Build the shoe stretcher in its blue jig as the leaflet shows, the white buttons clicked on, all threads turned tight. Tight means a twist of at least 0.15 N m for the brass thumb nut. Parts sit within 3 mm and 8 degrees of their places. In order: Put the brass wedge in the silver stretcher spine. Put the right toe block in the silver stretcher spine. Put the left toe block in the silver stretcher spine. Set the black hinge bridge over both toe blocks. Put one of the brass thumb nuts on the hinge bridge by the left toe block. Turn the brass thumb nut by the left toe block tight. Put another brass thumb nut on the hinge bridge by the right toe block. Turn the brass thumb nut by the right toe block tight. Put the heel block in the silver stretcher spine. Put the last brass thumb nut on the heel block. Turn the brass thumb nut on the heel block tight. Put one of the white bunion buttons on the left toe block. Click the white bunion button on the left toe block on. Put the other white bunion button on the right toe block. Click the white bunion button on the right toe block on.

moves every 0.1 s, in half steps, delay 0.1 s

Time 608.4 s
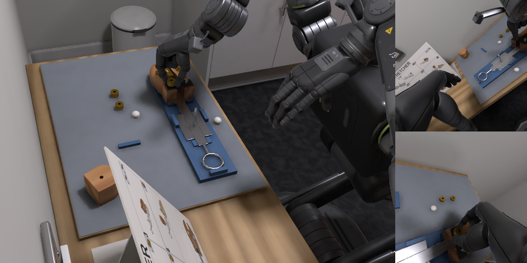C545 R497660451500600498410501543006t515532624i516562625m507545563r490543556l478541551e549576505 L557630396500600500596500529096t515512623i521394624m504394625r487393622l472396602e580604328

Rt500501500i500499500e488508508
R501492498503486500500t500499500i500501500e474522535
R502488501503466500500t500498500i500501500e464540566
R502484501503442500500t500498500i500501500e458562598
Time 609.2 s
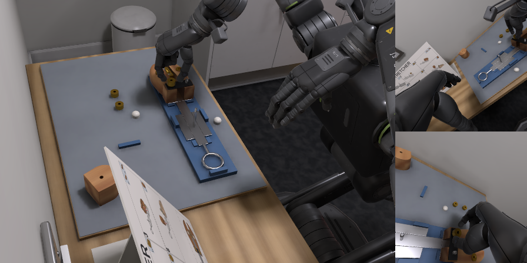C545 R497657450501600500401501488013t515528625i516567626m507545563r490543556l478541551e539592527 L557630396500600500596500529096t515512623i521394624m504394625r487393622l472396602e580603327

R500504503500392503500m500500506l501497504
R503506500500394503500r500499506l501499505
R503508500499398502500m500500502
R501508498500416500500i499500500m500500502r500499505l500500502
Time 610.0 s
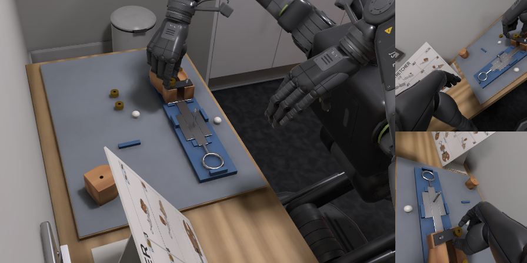C545 R496660451499600500463500407014t515527625i515567626m507544572r490541566l478539559e533620545 L556630396500600500596500529096t515512623i521394624m504394625r487393622l472396602e580603328

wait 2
Rm500499501
Rt500504500i500495500
R504498498t501506500i501493500
Ri501493500
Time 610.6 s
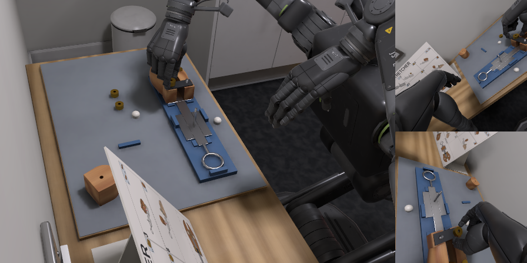C545 R496660451499600500463500407013t515527625i515566626m506543574r490541566l478539560e533620545 L557630396500600500596500529096t515512623i521394624m504394625r487393622l472396602e580603328

Rt500505500i501493500
R503498500500502500500t500504499i500494498
R503498500500516500500t501508497i501491496m500500498r500500497l501500498
R503498500500536500500t502512496i502487495m500500497
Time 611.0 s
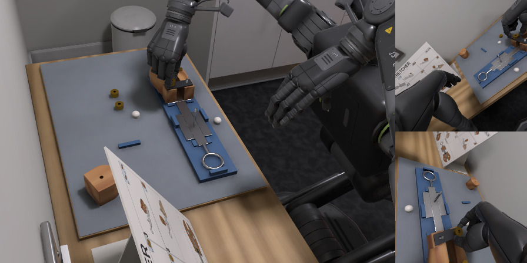C545 R496660450499600500463500407007t515531625i515561627m506543574r490541566l478539560e533620545 L557630396500600500596500529096t515512623i521394624m504394625r487393622l472396602e580603328

R503498500500560500500i502488496m500500497r500500497l501501497
R504496498500574500500m500500497r500500497
R504496498500568500500m500500497r500500497l501500498
R503496497500554503500m500500497r500500497l500500498
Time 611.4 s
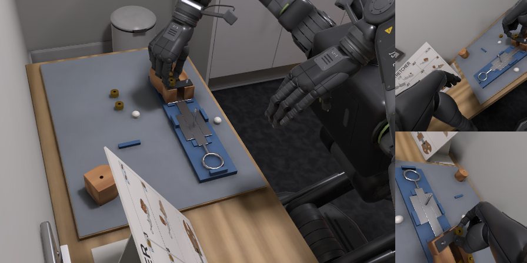C545 R496660451500600500435500424006t514532624i516561626m506544571r490541562l479540556e534617544 L557630396500600500596500529096t515512623i521394624m504394625r487393622l472396602e580603328

R501496498500532503500
Rm500500497r500500497l500500498
hold
Rm500500497r500501497l500501498
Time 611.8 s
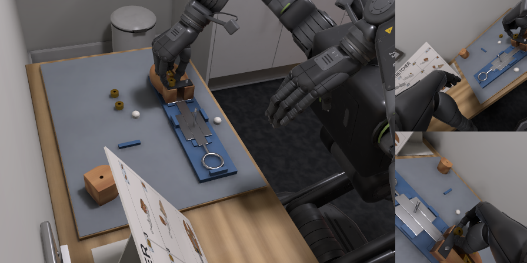C545 R496660450499600500418500443006t514531624i516561625m506544567r490540559l479540554e534613542 L557630396500600500596500529096t515512623i521394624m504394625r487393622l472396602e580603328

hold
R503496500500506500500t504519494i503481493m500501498r499501499
R503496500500516500500t505529488i505472487r499502500l500501499
R503496500500526500500t506530487i506471486r500502499
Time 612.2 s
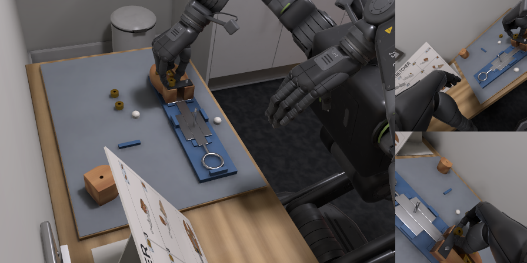C545 R496660450499600500417500444006t514531624i516560625m506544564r490541557l478541552e534613542 L557630396500600500596500529096t515512623i521394624m504394625r487393622l472396602e580603328

R504496498500530500500t506531487i506470486m500500499r500501499
R503496497500530500500e498472477
R503496497500530500500
R504496498500530500500
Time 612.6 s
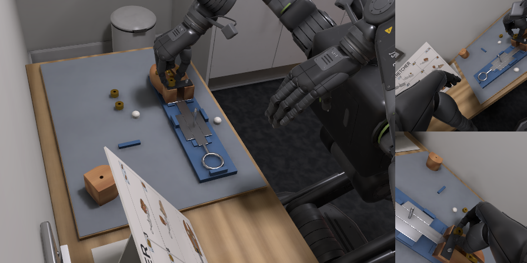C545 R496660450499600500409500459006t514532624i516560625m506545563r490543556l478542551e533610539 L557630396500600500596500529096t515512623i521394624m504394625r487393622l472396602e580603328

R504496498500530500500
R503496500500530500500
R503496500500530500500
R503496497500530500500
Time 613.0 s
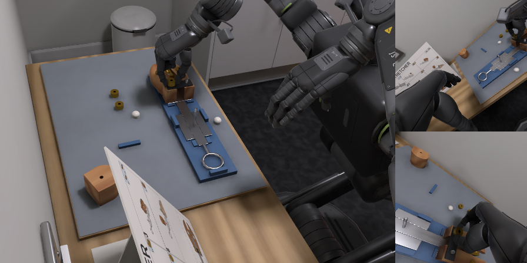C545 R496660451500600500402500478005t514532624i516560626m506545563r490543556l478542551e532606535 L556630396500600500596500529096t515512623i521394624m504394625r487393622l472396602e580603328

R503498497503530500500
R503496497501530498500
R504496498500530500500
R503496500500530500500
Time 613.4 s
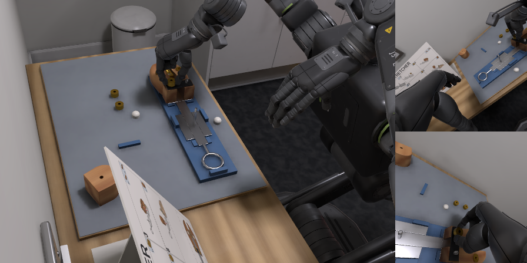C545 R496660450500600501400500497005t513532624i516560626m506545563r490543556l478542551e531602529 L557630396500600500596500529096t515512623i521394624m504394625r487393622l472396602e580603328

R503496500500530500500e498478465
R504496498500530500500
R503496497500530500500t508531487i506471486
R503498497500530500500
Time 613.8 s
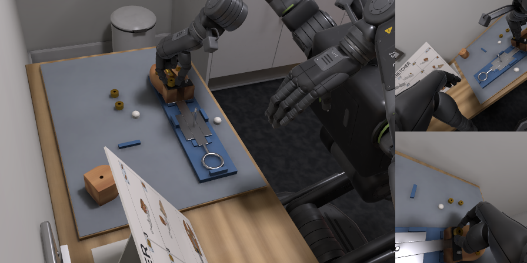C545 R496660451500600500401500517005t513532624i515560626m506545563r490543556l478542551e530599524 L557630396500600500596500529096t515512623i521394624m504394625r487393622l472396602e580603328

R503498497501532498500
R503496500500532500500
R503496500500530500500
R504498498500530500500
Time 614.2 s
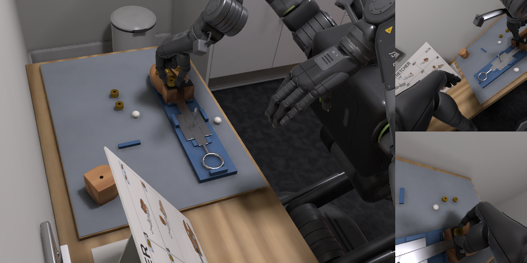C545 R496660451500600501407500536005t513533624i515560626m506545563r490543556l478542551e529597518 L557630396500600500596500529096t515512623i521394624m504394625r487393622l472396602e580603328

R503498497501530498500
R503496497501530498500t509530487
R503496497500530500500e500488469
R504498498500530500500
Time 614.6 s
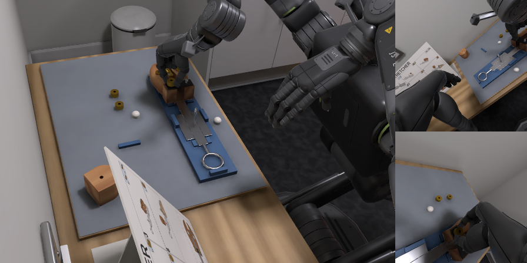C545 R496660451500600501416500554005t513533624i515560626m506545563r490543556l478542551e528595513 L557630396500600500596500529096t515512623i521394624m504394625r487393622l472396602e580603328

R504496498500530500500
R503496497500532500500
R503498497500532500500
R503498497500530500500
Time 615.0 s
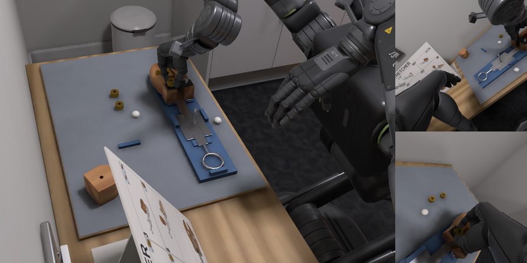C545 R496660451500600501428500569005t513533624i515560626m506545563r490543556l478542551e528594508 L557630396500600500596500529096t515512623i521394624m504394625r487393622l472396602e580603328

R504498498498530499500t511530487
R504498498498530499500
R504498498500530500500
R503498497500526500500
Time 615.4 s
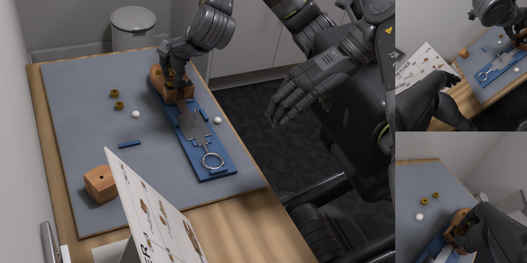C545 R496660451500600500443500582005t513533624i515560626m506545563r490543556l478542551e527594504 L557630396500600500596500529096t515512623i521394624m504394625r487393622l472396602e580603328

R503498497501520498500
R503498497500514497500
R503498497498512499500
R504498498498510499500
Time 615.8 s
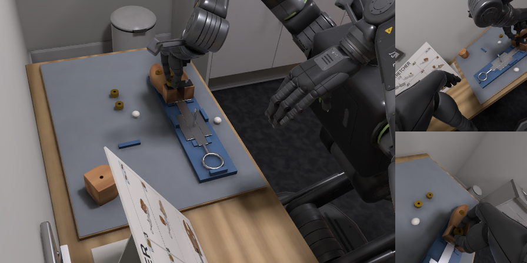C545 R496660451500600501455499589005t513533624i516561626m506545563r490543556l478542551e527594501 L557630396500600500596500529096t515512623i521394624m504394625r487393622l472396602e580603328

R504496498500510500500t512530486
R503498497500510500500
R503498497500512500500e502496488
R503498497498512499500
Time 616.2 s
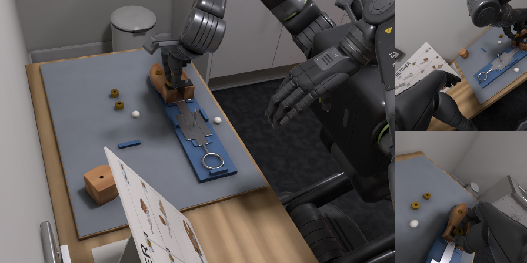C545 R496660451500600501460499592005t513533624i516561626m506545563r490543556l478542551e526594500 L557630396500600500596500529096t515512623i521394624m504394625r487393622l472396602e580603328

R503496497498510499500
R503496497498510499500
R503496500500510500500
R504498498500512500500t513530487
